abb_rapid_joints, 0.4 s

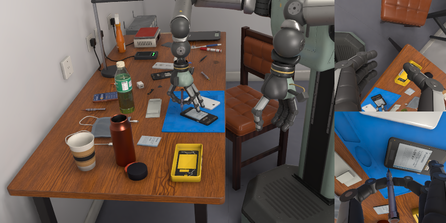R joints 99 45 -107 111 -74 0 26, 506 -210 59, 7 5 -100, -63 78 0, 5, tips 0 -13 129, 23 81 144, 0 10 131, -23 81 144. L joints 139 55 -126 125 -76 15 -26, 472 291 216, 18 0 -98, 98 -2 18, 52, tips 0 36 145, 23 -34 146, 0 -34 146, -23 -34 146. Torso joints 629. Base. Camera 1056 971 770, -33 -80 -49, -90 42 -8
T_ROB_R: MoveAbsJ [99.1,45.1,-106.8,110.6,-73.6,0.1,26.1], vmax, fine, tool0;
T_ROB_R: g_MoveTo 5.0;
T_ROB_R: Set_thumb [0.0,-12.9,128.9];
T_ROB_R: Set_index [23.0,81.0,144.3];
T_ROB_R: Set_middle [0.0,9.8,130.7];
T_ROB_R: Set_ring [-23.0,81.0,144.3];
T_ROB_L: MoveAbsJ [139.2,55.2,-126.2,125.2,-75.5,15.1,-25.7], vmax, fine, tool0;
T_ROB_L: g_MoveTo 52.5;
T_ROB_L: Set_thumb [0.0,35.9,145.2];
T_ROB_L: Set_index [23.0,-34.2,146.4];
T_ROB_L: Set_middle [0.0,-34.3,146.5];
T_ROB_L: Set_ring [-23.0,-34.5,146.2];
Set_torso [628.8];
Set_base [0.0,0.0,0.0];

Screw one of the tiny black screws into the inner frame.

T_ROB_R: MoveAbsJ [102.7,40.5,-112.3,110.2,-73.3,-0.6,85.3], vmax, fine, tool0;
T_ROB_R: g_MoveTo 0.0;
T_ROB_R: Set_thumb [0.0,8.0,112.0];
T_ROB_R: Set_index [23.0,81.5,143.9];
T_ROB_R: Set_middle [0.0,-23.2,99.6];
T_ROB_R: Set_ring [-23.0,81.5,143.9];
T_ROB_L: g_MoveTo 52.3;
T_ROB_L: Set_thumb [0.0,36.0,145.1];
T_ROB_L: Set_index [23.0,-34.3,146.3];
T_ROB_L: Set_middle [0.0,-34.0,146.6];
T_ROB_L: Set_ring [-23.0,-34.3,146.7];
Set_base [0.1,0.0,0.0];
